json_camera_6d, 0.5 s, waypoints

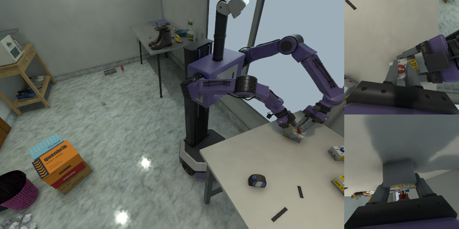R 708 102 966, 59 81 3, 70 -53 48, 64. L 711 74 921, -39 77 50, -32 -62 71, 23. Base. Camera 831, -9 -73 -67
{"right": {"position": [0.708, 0.102, 0.966], "rotation": [-0.406, 0.263, 0.875, 0.697, -0.530, 0.483], "gripper": 0.064}, "left": {"position": [0.711, 0.074, 0.921], "rotation": [-0.862, -0.120, -0.493, -0.322, -0.621, 0.715], "gripper": 0.023}, "base": [0.000, 0.000, 0.000]}

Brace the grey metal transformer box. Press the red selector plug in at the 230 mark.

{"right": {"position": [0.709, 0.105, 0.968], "rotation": [-0.403, 0.258, 0.878, 0.703, -0.527, 0.477], "gripper": 0.054}, "left": {"position": [0.713, 0.075, 0.921], "rotation": [-0.829, -0.066, -0.555, -0.416, -0.590, 0.692], "gripper": 0.000}, "base": [0.000, 0.000, 0.000]}
